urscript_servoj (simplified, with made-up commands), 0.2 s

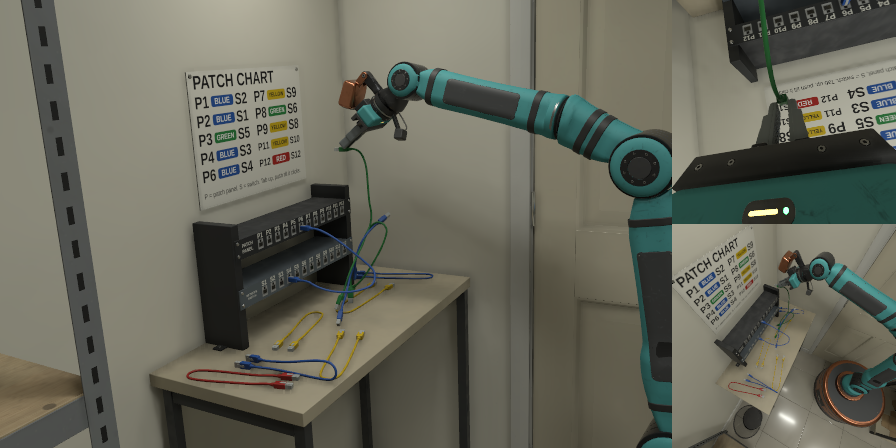R joints 0 3 73 9 53 -11, 839 22 407, 77 12 -63, -15 99 1, 13. Camera -175 1374 599, 60 -76 -23, -79 -61 -6
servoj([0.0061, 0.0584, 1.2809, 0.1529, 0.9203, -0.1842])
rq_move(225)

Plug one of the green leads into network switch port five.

servoj([0.0295, 0.0751, 1.2466, 0.1349, 0.9385, -0.1651])
rq_move(255)
